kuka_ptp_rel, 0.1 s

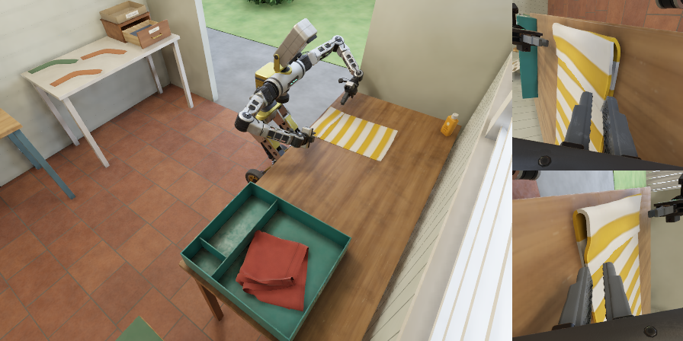R joints 123 73 -142 111 -16 52 167, 375 -188 47, -1 89 -46, -9 45 89, 13. L joints 124 75 -142 112 -18 51 169, 371 191 48, 1 -89 -46, 8 46 -89, 13. Torso joints 234. Base. Camera 944 -1368 1180, -44 51 -74, 79 61 -5

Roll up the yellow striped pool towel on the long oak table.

R: PTP_REL {A1 -0.01, A2 0.01, A3 0.07, A4 0.01, A5 -0.02, A6 -0.10, A7 -0.17}
L: PTP_REL {A1 -0.07, A2 0.01, A3 0.08, A4 -0.04, A5 -0.01, A6 -0.08, A7 -0.25}
